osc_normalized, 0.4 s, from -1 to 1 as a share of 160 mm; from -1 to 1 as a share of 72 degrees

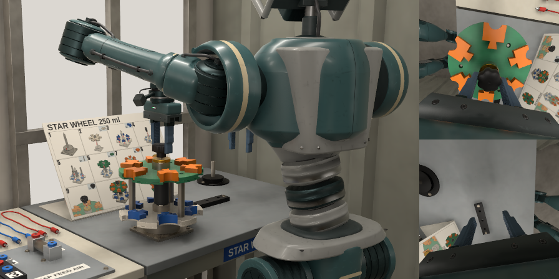R 539 -197 182, 0 0 -100, -97 -23 0, 59. L 431 137 232, 0 0 -100, 99 12 0, 47. Base. Camera -879 831 527, 83 -53 -18, -54 -84 1

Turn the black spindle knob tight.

[0.000, 0.000, 0.000, 0.000, 0.000, 0.000, -0.07, -0.003, -0.001, 0.000, -0.003, 0.002, -0.431, 0.25, 0.000, 0.000, 0.000]
